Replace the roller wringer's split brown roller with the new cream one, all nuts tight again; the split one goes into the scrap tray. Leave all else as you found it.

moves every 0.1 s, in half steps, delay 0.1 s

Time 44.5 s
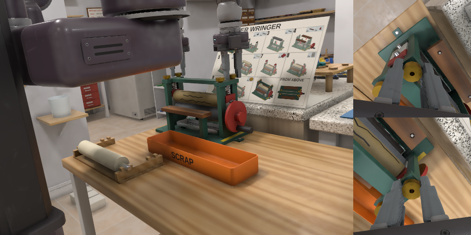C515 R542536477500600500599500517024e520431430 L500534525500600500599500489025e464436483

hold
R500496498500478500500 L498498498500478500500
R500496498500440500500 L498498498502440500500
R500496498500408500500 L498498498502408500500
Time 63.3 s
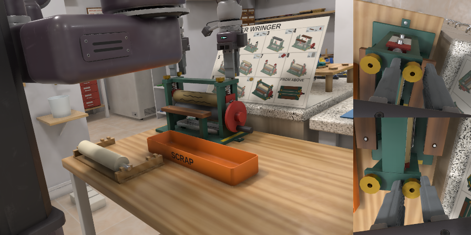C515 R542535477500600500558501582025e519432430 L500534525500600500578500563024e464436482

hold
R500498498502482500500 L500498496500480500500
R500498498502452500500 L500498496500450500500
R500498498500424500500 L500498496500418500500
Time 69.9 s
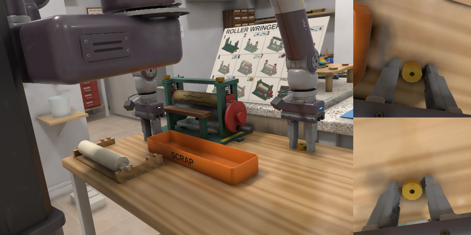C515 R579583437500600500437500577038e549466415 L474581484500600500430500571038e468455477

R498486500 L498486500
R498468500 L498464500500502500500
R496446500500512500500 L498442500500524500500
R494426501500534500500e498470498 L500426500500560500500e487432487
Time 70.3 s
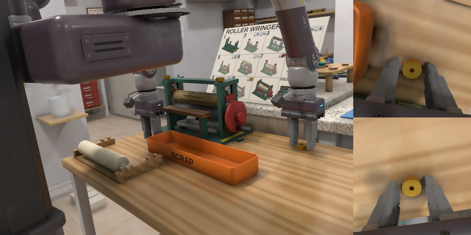C515 R579577438500600500439500579038e549460415 L474575484500600500435500576038e467449476

R488410505500554500500e487474491 L500416502500586500500e480424482
R479400510500566500500e477474488 L500410504498598500500e476420480
R465398515500572500500 L503408508498602500500
R454402525500572500500 L505408514498604500500
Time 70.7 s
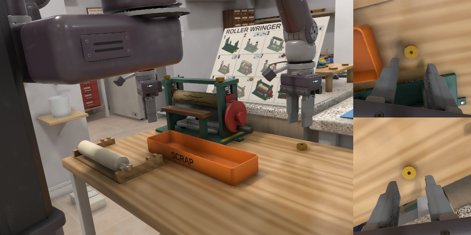C515 R576560439500600500473500596038e540446411 L475558484500600500487500599038e462432472

R445412533500572502500 L508410519498604500500
R436420540500574502500 L511412527498604500500
R426430543500574502500 L515416535500602500500
R420440548498574502500 L520420542500602500500
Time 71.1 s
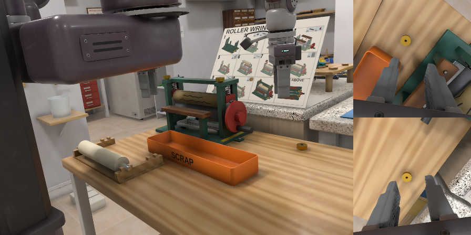C515 R565542447501600500526499596038e530432412 L477540489500600500559500581038e456418468

R416452550498572502500 L525432554498604500500
R413462553500572502500 L531450567498604500500
R411470555500572502500 L536470577500602500500
R411476555500572502500 L536490579500600500500
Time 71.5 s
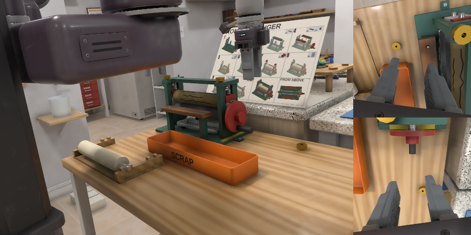C515 R547533458501600500572499569038e519426416 L483527502500600499598500517038e455416470

R420484548500562502500 L531504569500588498500
R439490536500546502500 L523512554502570498500
R460496522500530502500 L515512533502544498500
R481498508 L507504511502520500500
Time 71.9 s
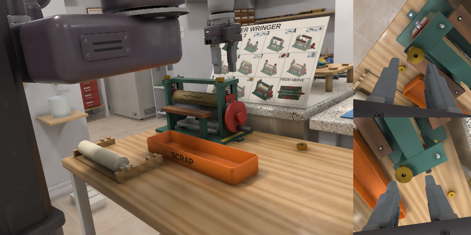C515 R533530467500600499593500536038e512426420 L488528516500600499591500460038e458423477

hold
L502498496
hold
R500506500502500500500 L500506498
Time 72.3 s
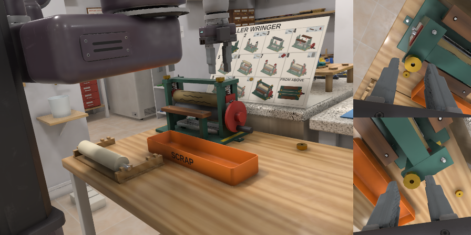C515 R532530468500600500595500532038e512426420 L489528516499600500589500455038e458424477

R500516500 L500516496500498498500
R500524498 L499524494
R500526496 L500528496
R500522496 L500522498
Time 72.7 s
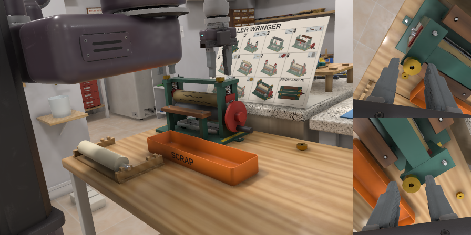C515 R532534468500600500595500532038e512429422 L489533516500600500590500456038e459426478

R498510498
R498500498500500500462 L500500498502500500462
hold
hold
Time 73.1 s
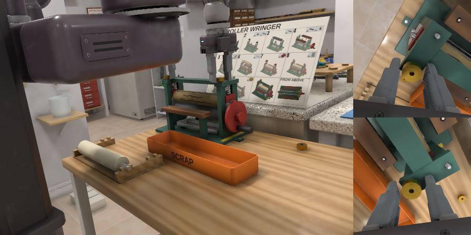C515 R531536468500600500595500532025e512429422 L489535516500600500590500456024e459427479

hold
R502498498502480500500 L500498496500480500500
R500498498502448500500 L500498496500444500500
R500498498500420500500 L500498496500412500500
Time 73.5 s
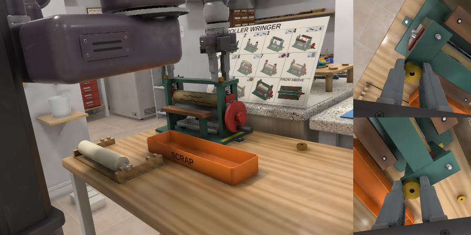C515 R531536468500600500591500542024e512429422 L489535516500600500594500466024e459427479

R500498498500402500500 L500496496500392500500
R500498498500394500500 L500496496500386500500
R500498498502392500500 L500498496500382502500
R500498498502392500500 L500498496500382502500
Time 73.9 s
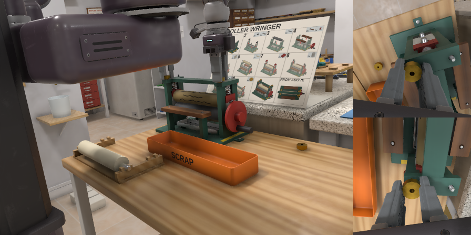C515 R531536468499600500540500592024e513429422 L489535516501600500590499543024e459427479

R500498498502392500500 L500498496500382502500
R500498498502390500500 L500496496500382502500
R500498496502390500500 L498496496500382502500
R500498496502392500500 L498496496500380502500
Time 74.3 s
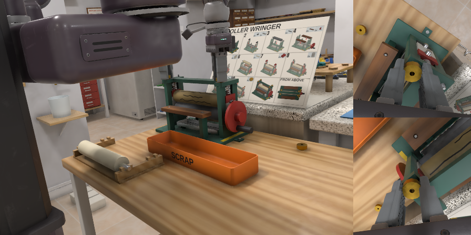C515 R531536468499600499461500592024e513429422 L489535516501600500525499597024e459427478

R500498496502392500500 L498498496500380502500
R502498496502392500500 L498498496500382502500
R502498496500392500500 L500498496498382502500
R502498496500392500500 L500498496498382502500
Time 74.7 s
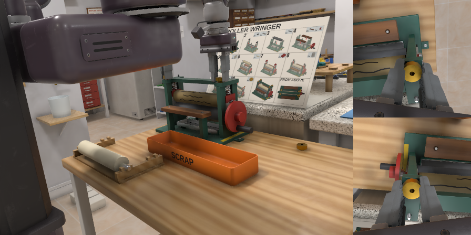C515 R531536468500600499407500537024e512429423 L489535516500600500442500581024e459427478

R502498496500390500500 L500496496500382502500
R502498496500390500500 L500496496500382502500
R502498496500392500500e500506496 L500496496500382502500e502500502
R502498496500392500500 L500496496500382502500
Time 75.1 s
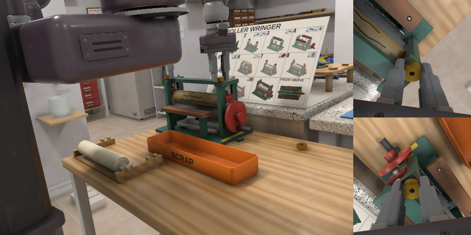C515 R531536468500600499414500449024e512429422 L489535516500600500400500496024e459427479

R502498496500392500500 L500498496500382502500
R502498496502392500500 L500498496500382502500
R502498496500392500500 L500498496500380502500
R502498498500392500500 L500496496500380502500
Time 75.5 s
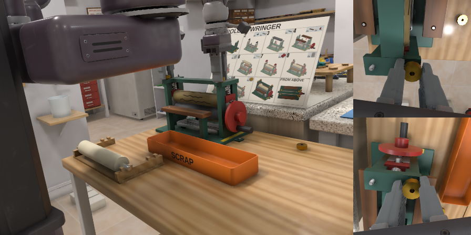C515 R531536468501600500477500403024e512429422 L489535516501600500439500420024e459427479

R502498498500392500500 L500496496500382502500
R502498498500392500500 L500496496498382502500
R502498498502392500500 L500498496498382502500
R502498498502400500500 L500498496500392502500
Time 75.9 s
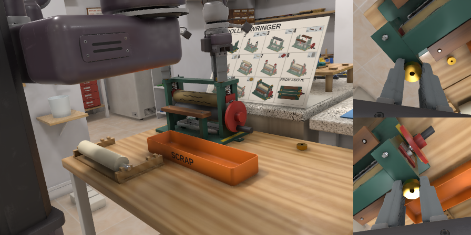C515 R531536468501600500553500415024e512429422 L489535516501600500522500402024e459427479

R502498498502414500500 L500498496500408500500
R502498498500442500512 L500498496500436500512
R502498498500474500500 L500498496500470500500
hold
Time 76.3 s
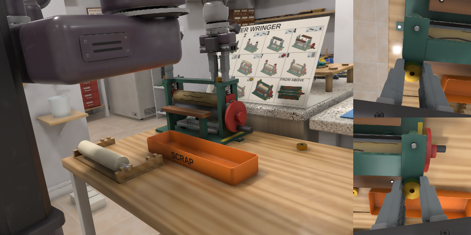C515 R531536468500600500584499446024e512429422 L489535516501600500564500423036e459427479

hold
hold
hold
R498500496502522500500 L500496498500522500500
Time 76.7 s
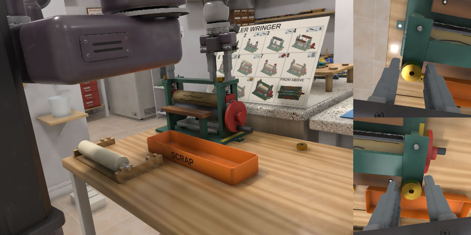C515 R532536468500600500585500447036e512429422 L489535516501600500565500424036e459427479

R498498496502560500500 L500496498500560500500
R500498498500592500500 L500498498500592500500
R500498498500610500500 L498500498500610500500
R500500498500616500500 L498498498500616500500
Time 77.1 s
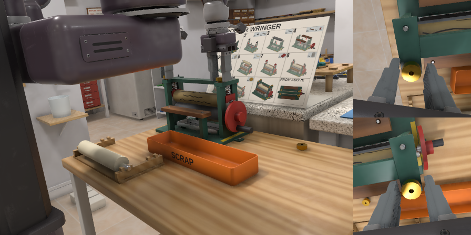C515 R532536468501600500540500408036e512429422 L489535516500600500510500401036e459427479

R500498498500618500500 L500498498500618498500
R498498498500618502500e500508498 L500498496498618498500e500500502
R498498498500618502500 L498498496500618500500
R500498496498618500500 L498498498500618500500
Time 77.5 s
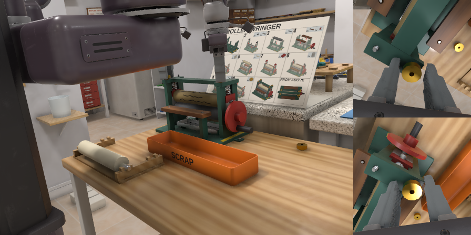C515 R532536468500600500465500406036e512429422 L489535516500600499439499421036e459427479

R500498496498618500500 L500496500500618498500
R498498498500618500500 L500498498500618498500
R500498498500618500500 L500498498500618500500
R500498498500618500500 L500498498500618500500
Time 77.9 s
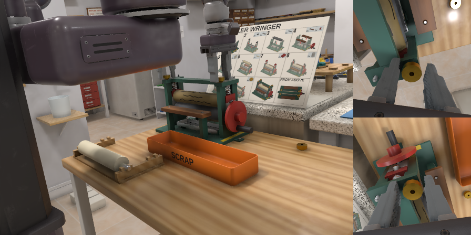C515 R532536468500600500406500466036e512429422 L489535516500600500400500496036e459427479

R500500498500620500500 L500498498500618500500
R498498498500618500500 L500498498500618500500
R498498498500618502500 L500498498500618500500
R498498498500618502500 L498498498500618500500
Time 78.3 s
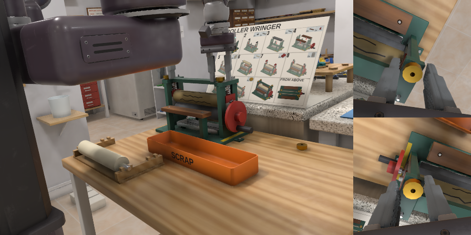C515 R532536468500600499414500551036e513429423 L489535516500600500433500575036e459427479

R500498496500618500500 L498498498500618500500
R500498498500618500500 L500498498500618500500
R500498498500618500500 L500498498500620500500
R500498498500618500500e500506496 L500498498500618500500e502500500
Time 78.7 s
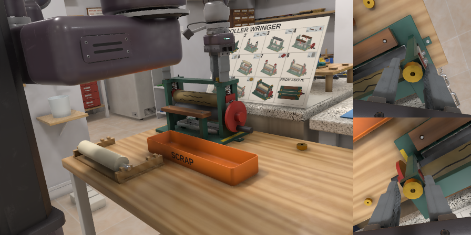C515 R531536468499600500484500599036e513429423 L489535516500600500514500599036e459427478

R500498498500618500500 L500498498500618498500
R500498498500620500500 L498498498500618498500
R500498498500620500500 L498498498500620500500
R498498498500612500500 L500498496500612500500
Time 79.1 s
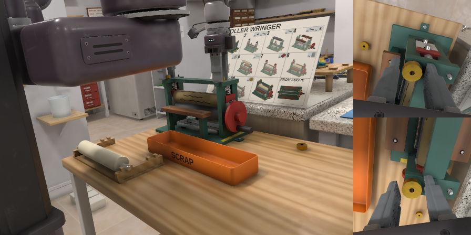C515 R532536468500600500566500575036e513429422 L489535516500600501585499552036e459427479

R498500498500596500500 L500498496500598500500
R500500498500568500500 L500498498500570500500
R500498498500534500500 L500498498500532500500
hold
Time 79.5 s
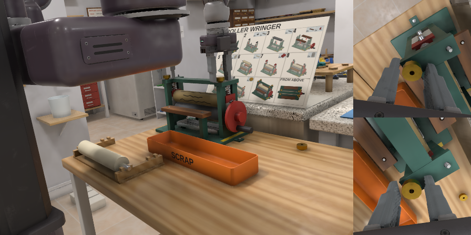C515 R532536468500600500597500523036e513429422 L489535516500600500600500493036e459427479

L498498498500500500500
hold
hold
R500498496500500500464 L500498498500500500464
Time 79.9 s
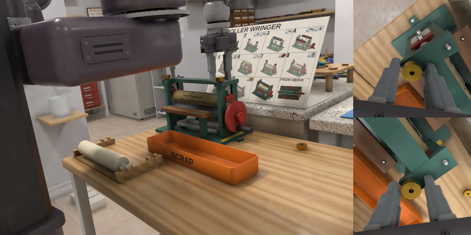C515 R532536468500600500598500522036e513429422 L489535516500600500600500492036e459427479

hold
hold
hold
R502498498500478500500 L500498498500478500500
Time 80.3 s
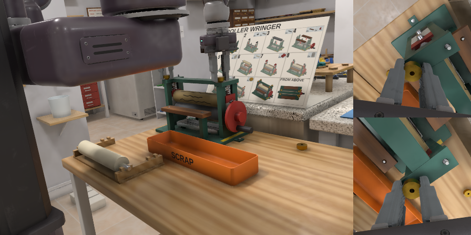C515 R531536468500600500598500522024e513429422 L489535516500600500600500492024e459427479

R500498498502440500500 L500498498500440500500
R500498498502406500500 L500498498502408500500
R500498498502390500500 L500498498502390500500
R500498498502384500500 L500498496500384502500
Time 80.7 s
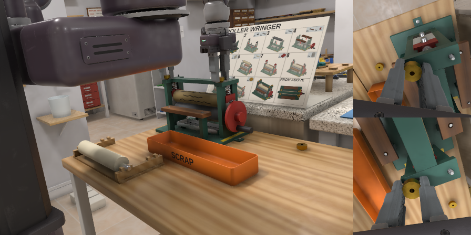C515 R531536468499600500568500573024e513429422 L489534516500600500587500550024e459427479

R500498498502382498500 L500498496500382502500
R500498498502382498500 L498498496500382502500
R500498498502382500500 L498498496500382502500
R500498498502382500500 L498498496500382502500
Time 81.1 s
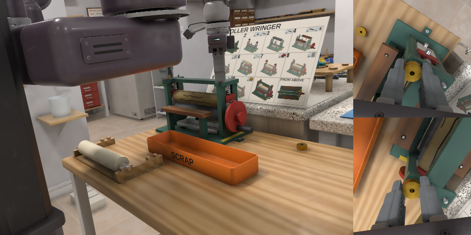C515 R531536468499600500488500599024e513429422 L489534516500600500518500598024e459427479

R500498496502380500500 L498498496500382502500
R500498496502380500500 L498498496500382502500
R500498496502382500500 L498498496500382502500
R500498496502382500500 L498498496500380502500
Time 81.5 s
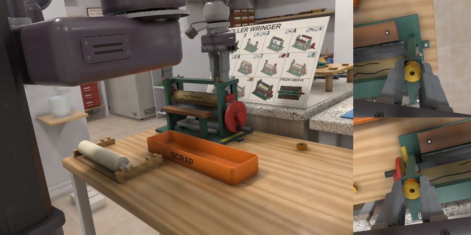C515 R531536468499600499422500563024e513429423 L489534516500600500445500583024e459427478

R502498496502382500500 L498498496500380502500
R502498496500382500500 L499498494498382502500
R502498496500382500500 L499498494498384502500
R502498496502382500500 L499498494498382502500
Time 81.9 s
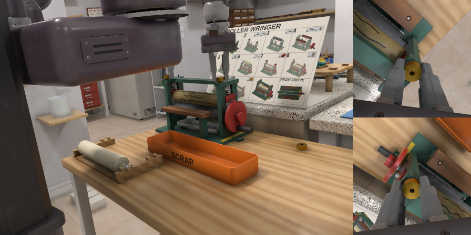C515 R531536468500600499402500480024e513429423 L489534516500600500401500511024e459427479

R502498496502382500500 L499498494500380502500
R502498496500382500500 L499498494500382502500
R502498496500382500500 L499498494498382502500
R502498496502382500500 L499498494498382502500
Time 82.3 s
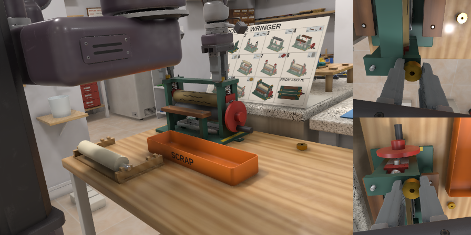C515 R531536468500600499452499412024e512428423 L489534516501600500428501430024e459427478

R502498498502382500500 L500498496498382502500
R502498498502382500500 L500498496498382502500
R502498498502380500500 L500498496500380502500
R502498498502388500500 L500498496500388502500
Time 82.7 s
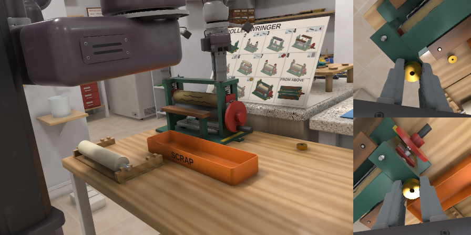C515 R531536468500600499547499412024e512428423 L489534516501600500519500402024e459427478

R502498498502402500500 L500498496500402502500
R502498498502430500512 L500498496500430502512
R502498498502466500500 L500498496500466500500
hold
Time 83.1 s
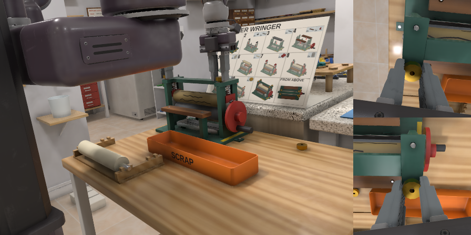C515 R532535468501600500584500446036e513428423 L489534516501600500564500423036e459427478

hold
R498500498500524500500 L500498498500524502500
R498500498500562500500 L500498498500560500500
R500498498500592500500 L500498498500592500500
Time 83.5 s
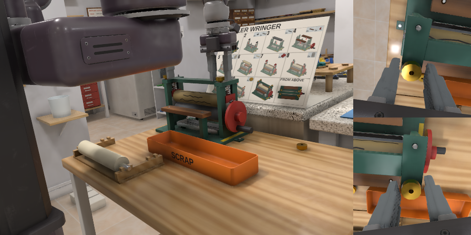C515 R532536468500600500578500437036e513428423 L489534516500600500555500417036e459427478

R500498496500608500500 L500498498500610500500
R500498496500616500500 L500498498500616500500
R500498498500618500500 L498498498498618498500
R498498498500618500500 L498498498498618498500
